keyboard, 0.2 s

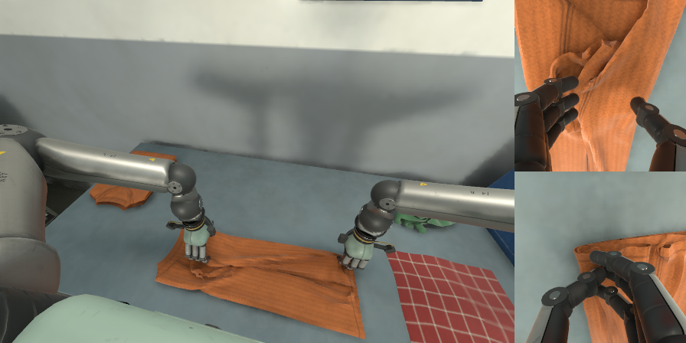R 307 654 221, -2 99 -13, -20 -13 -97, 0, tips 0 -2 143, 23 -3 144, 0 9 149, -23 -6 144. L -178 619 257, 1 100 -4, 19 4 98, 63, tips 0 47 145, 23 -34 147, 0 -34 147, -23 -35 147. Base. Head 12 45. Camera 691, 0 71 71, 100 0 0

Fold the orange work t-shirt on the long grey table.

L> d1 f3 w13 x12 thumb 0 -5 0 middle 0 3 0 ring 0 -1 0
